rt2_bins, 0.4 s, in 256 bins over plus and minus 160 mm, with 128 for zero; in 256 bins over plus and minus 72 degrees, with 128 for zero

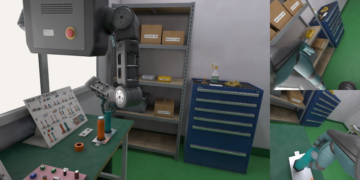R 292 -65 154, 0 0 -100, 71 -70 0, 40, tips 14 17 124, 24 71 125, 6 72 125, -10 43 56. L 680 99 589, 0 1 -100, -82 58 0, 96, tips 15 12 123, 21 -106 124, 4 -106 125, -13 -107 122. Base. Camera -742 -505 563, 94 24 -22, 26 -97 4

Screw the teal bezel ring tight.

0 128 128 128 128 128 129 130 124 96 137 130 147 132 128 147 134 128 128 128 128 128 128 128 128 128 0 128 128 128 128 128 128 128 128 128 128 128 128 128 128 128
